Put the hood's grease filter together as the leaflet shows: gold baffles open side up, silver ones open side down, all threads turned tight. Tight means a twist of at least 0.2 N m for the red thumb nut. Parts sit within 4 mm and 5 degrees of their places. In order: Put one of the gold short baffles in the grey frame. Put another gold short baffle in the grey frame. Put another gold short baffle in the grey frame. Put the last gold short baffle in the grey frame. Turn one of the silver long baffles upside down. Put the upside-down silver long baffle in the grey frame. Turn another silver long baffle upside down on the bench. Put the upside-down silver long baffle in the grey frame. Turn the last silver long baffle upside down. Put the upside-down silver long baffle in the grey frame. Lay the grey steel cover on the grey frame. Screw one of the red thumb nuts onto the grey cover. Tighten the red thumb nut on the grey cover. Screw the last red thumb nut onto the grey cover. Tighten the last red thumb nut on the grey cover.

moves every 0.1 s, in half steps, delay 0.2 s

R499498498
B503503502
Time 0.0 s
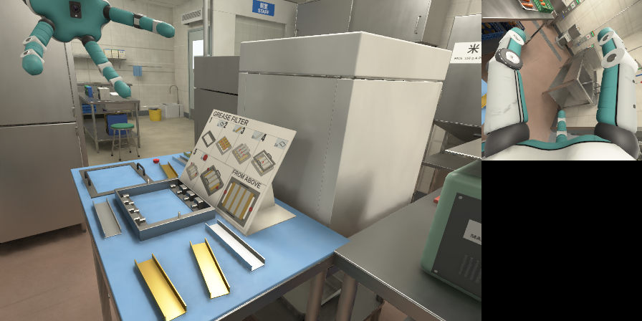C518 R453486342568527432428502430158t500410647i585472647m553573647r447573647l415472647e348393357

B509511506
R500500500 B518522512
B527532518
B534540523
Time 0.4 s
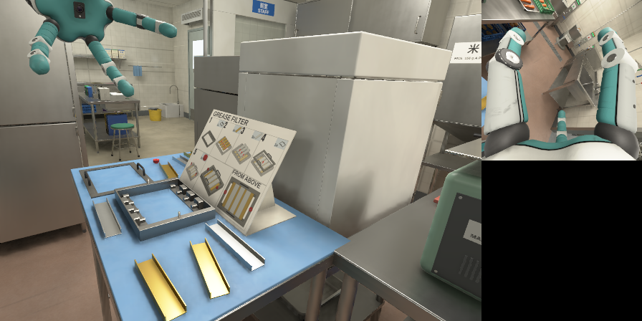C518 R454486346569527433429503429158t500410647i585472647m553573647r447573647l415472647e349393359

B537546526
B538548527
B538547527
B535542525
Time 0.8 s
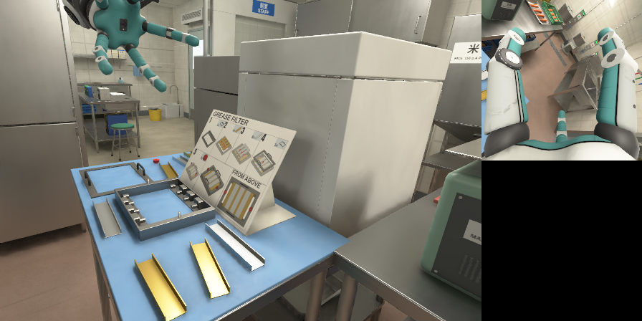C518 R459486379573527437435502424158t500410647i585472647m553573647r447573647l415472647e352393381

B529536521
B522527516
B514516510
hold
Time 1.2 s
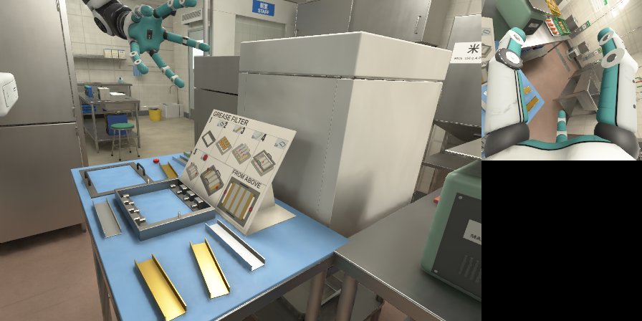C518 R460486413577527443440502420158t500410647i585472647m553573647r447573647l415472647e354393410

hold
hold
hold
hold
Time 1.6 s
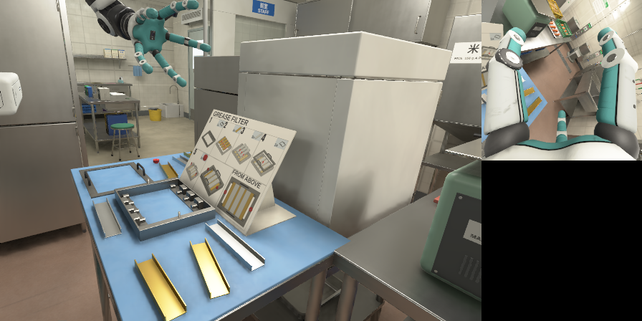C518 R460486414578527443441502420158t500410647i585472647m553573647r447573647l415472647e354393412

hold
hold
hold
R499500496
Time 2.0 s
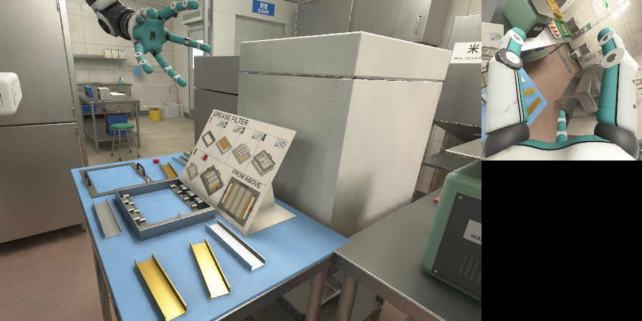C518 R460486415578527443441502419158t500410647i585472647m553573647r447573647l415472647e355393413

R500510497e500512500
R499528498e500528500
R499542498e501540502
R500550497e507544505
R500548497e505544503
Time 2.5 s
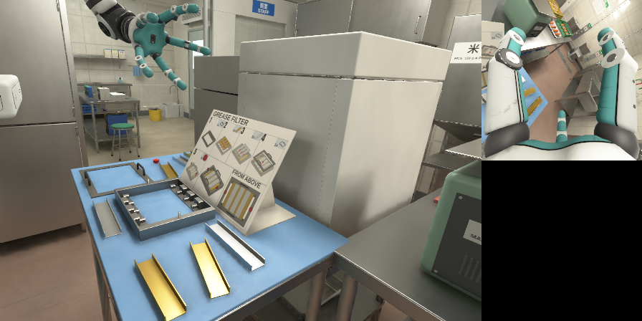C518 R460489415578527443441502419158t500410647i585472647m553573647r447573647l415472647e355396413

R500544497e501544502
R499540498e499542498
R497538497e499542498
R497530497e493540495
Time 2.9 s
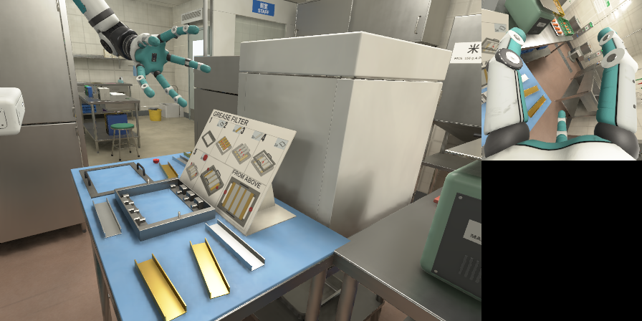C518 R460499415578527443441502420158t500410647i585472647m553573647r447573647l415472647e356405414

R500516497e492526494
hold
hold
hold
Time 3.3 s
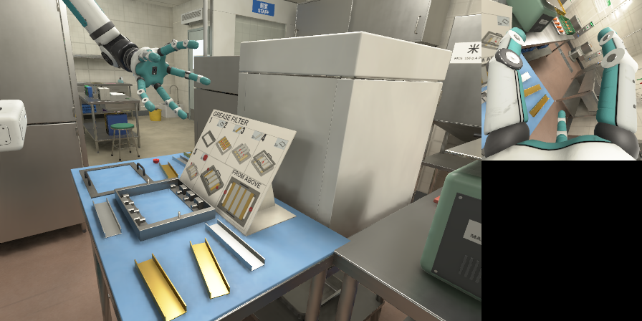C518 R460506415578527443441502419158t500410647i585472647m553573647r447573647l415472647e355413413

hold
R504510489507506499500t500501500i499500500m499499500r501499500l501500500
R509522477516514500500t500504500i496501500m497496500r503496500l504501500
R519538463526522499500t500508500i493502500m496494500r504494500l507502500
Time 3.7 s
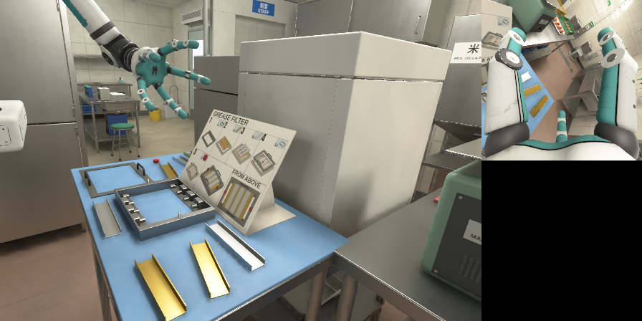C518 R460506415578527443441502419158t500410647i585472647m553573647r447573647l415472647e355413413

R524552454534530500500t500510500i491503500m495492500r505492500l509503500
R527558448537536497500t500510500i490503500m494492500r506492500l510503500
R526556447539538496500t500508500i490504500m494492500r506492500l510504500
R526556447539538493500t500506500i490504500m494492500r506492500l510504500
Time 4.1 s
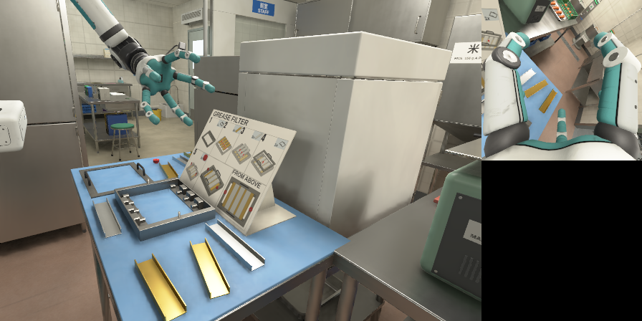C518 R464514408569537438429516431148t500418647i578474647m548566647r452566647l422474647e361415414

R526556447539538491500t500505500i490504500m494491500r506491500l510504500
R524558448538540489500t500506500i490503500m494491500r506491500l510503500
R524558448537540487500t500507500i490503500m494491500r506491500l510503500
R524558448537540487500t500508500i489503500m493491500r507491500l511503500
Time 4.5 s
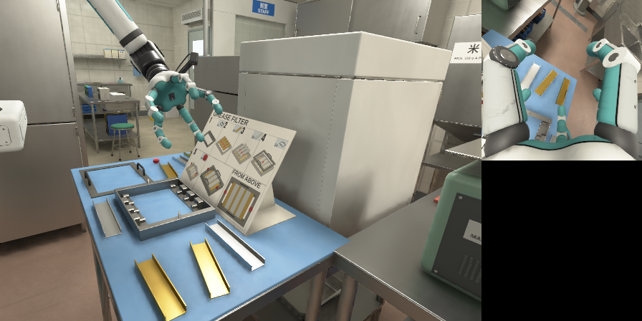C518 R469527397552553433415535461125t500428647i566479647m541556647r459556647l434479647e372418415

R523560449535542486500t500508500i491503500m494492500r506492500l509503500
R521560451534542484500t500508500i496501500m497497500r503497500l504501500
R522562452532542486500t500508500i497501500m498497500r502497500l503501500
R521562454531544484500t500499500m499499500r501499500
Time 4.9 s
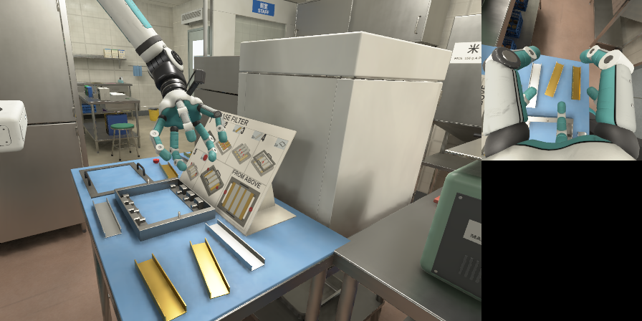C518 R474540386537567436413549500101t500437647i554483647m533545647r467545647l446483647e384424412

R521562454531544481500t500504499i488504498m493490498r507490498l512504498
R521562454531544481500t500501500i499500500m499499500r501499500l501500500
R520562452530544483500t500505500m501501500
R520564452529544481500
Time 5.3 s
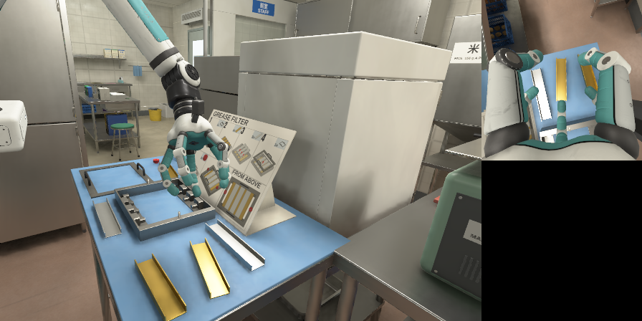C518 R479555377526578443426554540092t500442647i549484647m530542647r470542647l451484647e394431407

R519562455527544480500
R516560463523538483500
R511556473515528487500
R506546485509514492500
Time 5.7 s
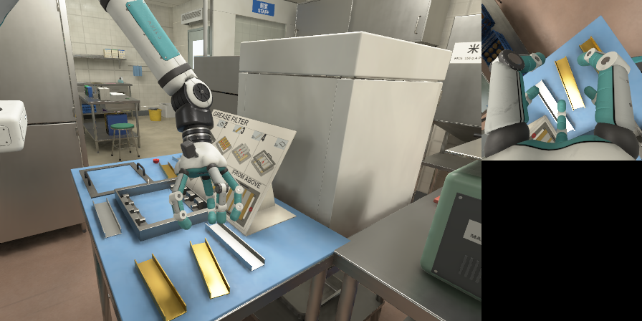C518 R484569367519586453452550572089t500446647i550484647m531542647r469542647l450484647e404439400

R499534496
R497516500
hold
hold
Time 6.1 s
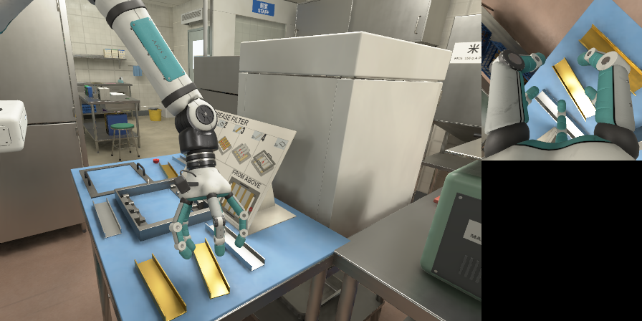C518 R486580363518589457465546581090t500446647i550483647m531542647r469542647l450483647e410446396

R497498500
hold
hold
hold
R496496501
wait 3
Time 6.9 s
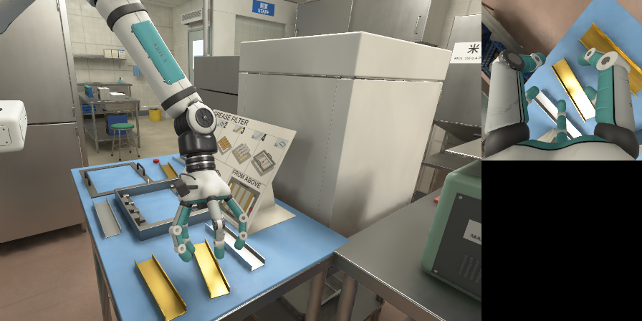C518 R485580363518589457465546581090t500446647i550483647m531542647r469542647l450483647e409446396

R499512498
R500528497
R503538497
R503538500499500498500
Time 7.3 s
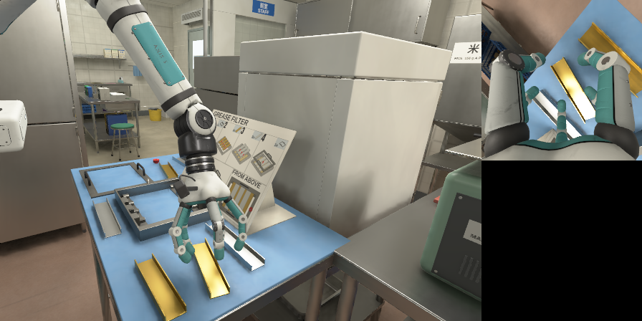C518 R485582363518589457465546581090t500446647i550483647m531542647r469542647l450483647e410446396

R500532500
R497524500
R497512500
hold
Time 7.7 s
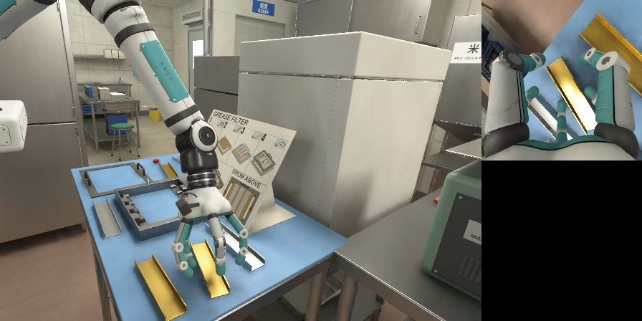C518 R486590363519588457465547581090t500446647i550483647m531542647r469542647l450483647e414452396

hold
R497500500
R499502498m500501500r499501500
hold
Rr499502500
hold
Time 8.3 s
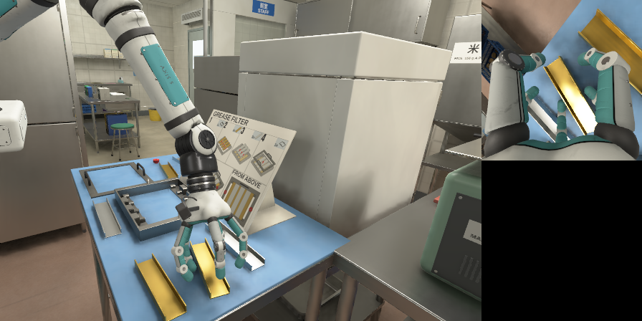C518 R486591363519588457465547581089t500446647i550483647m531542646r470542647l450483647e415453396

hold
R498500501t500504500i496501500m497498500r502498500l504501500
R497498503t500507500i495502500m497497500r503496500l505502500
R495498504t500505500m497497500
R495498504t500506499i495502499m497496500r503496500l505502499
R495498504t500505500i495502500m497496500r503496500l505502500
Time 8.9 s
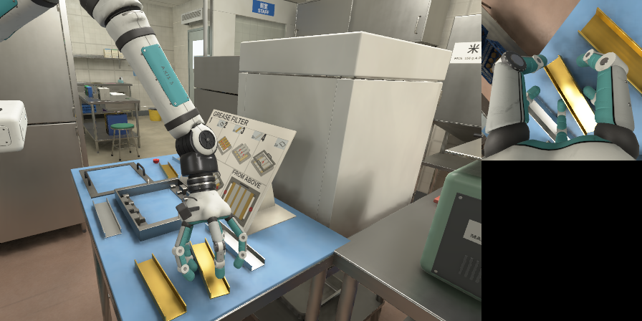C518 R486591363519588457465547581082t500451647i547485647m529540646r471539647l453485647e415453396

R495500504m497496500
Rt500501500i497501500m498498500l503501500
Rt500502499i496501499m497497499r503497499l504501499
Rt500501500i499500500m498499500r502499500l501500500
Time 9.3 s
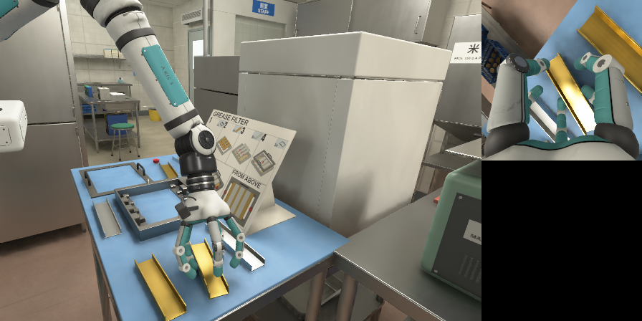C518 R486592364519588457465547581073t500457647i542487647m527536646r473536647l458487647e415453396

Rm498499500
R498494501r502499500
R497484500m497499500r503499500
R497474500m497498500
R494466505500498500500
R487460519501490502500m496498500
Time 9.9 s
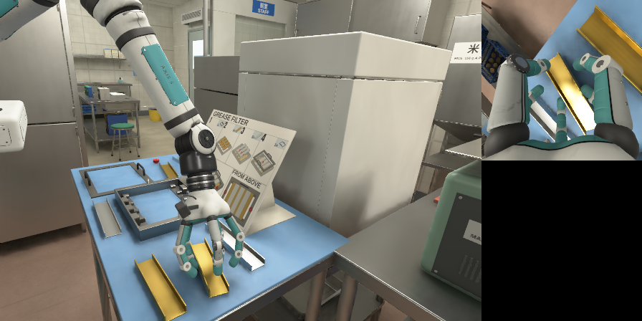C518 R486590364519588457465547581071t500458647i541487647m527535647r473535647l459487647e414451396

R469454553505470503500r504499500
R447450586510450505500r504499499
R434450605511438504500m496499499
R434454608513436502500
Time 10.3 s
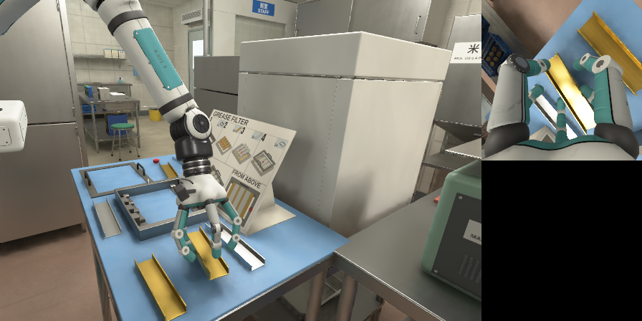C518 R483583369522589460456545578071t500458647i541487647m526535647r473535647l459487647e409445398

R433462609511436501500r505499499
R433470609511436501500
R434480608512436498500m495499499
R436486604513438497500
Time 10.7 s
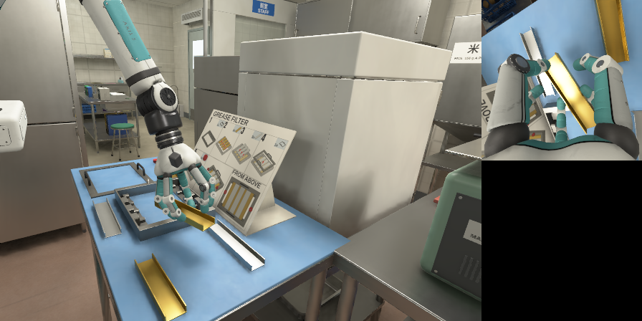C518 R468572396536592483422539549070t500458647i541487647m526534647r474535647l459487647e390427405

R433496606513438497500r505499499
R432502612510436497500m495500499
R432510612509434495500r506499499
R432518612512434495500
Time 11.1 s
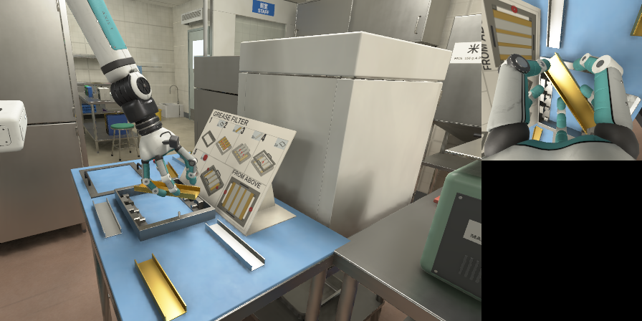C518 R457569416539592505409538517070t500458647i541487647m526534647r474535647l459487647e383423408

R434526611515434496500
R435530610515436496500m494499499
R450536584513450497500
R469540553509468498500
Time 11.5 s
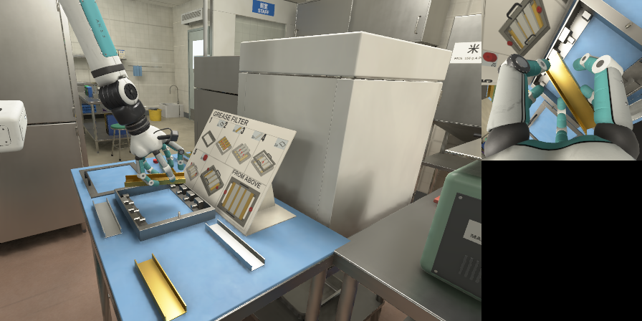C518 R443572441534589529412542476071t500458647i541487647m526535647r474535647l459487647e382423413

R484530524507484499500m493499498
hold
Rm493498498r506498499
R499498498500500500500
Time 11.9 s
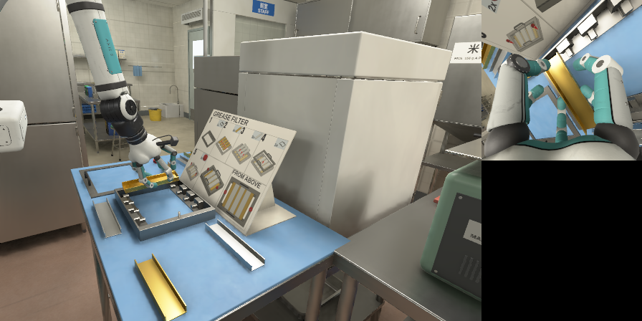C518 R435580455527586543422545457071t500458647i541487647m526535647r474535647l459487647e389428418

hold
hold
R501504502500498506500r507498498
R505510503498498513500m493499499
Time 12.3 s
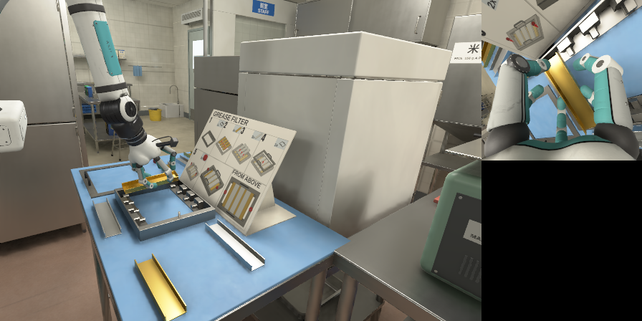C518 R435580455527586543422546457070t500458647i541487647m526535646r474535647l459487647e390429418

R508518501496498511500
R504524499r507499499
R499526498m492498499
R499522498
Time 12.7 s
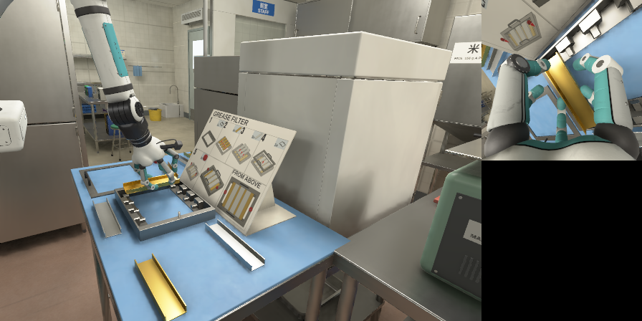C518 R436583455520588542420540455070t500458647i541487647m526535646r474534646l459487647e394432420

R499518498
R497516497
R499512498m492498499
R499508498
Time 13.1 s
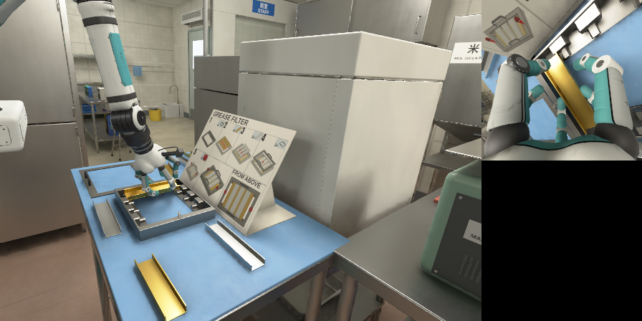C518 R436588455520588542420540455070t500458647i541487647m526535646r474535646l459487647e397434421

Rr508498499
R499500498m491498499
hold
hold
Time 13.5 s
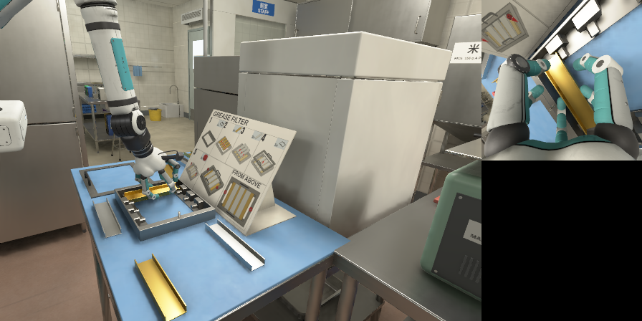C518 R436590455520588542420540455070t500458647i541487647m526535647r474535647l459487647e398436421

hold
Rm491499499
hold
R500498497
Rm491499498r509498498
hold
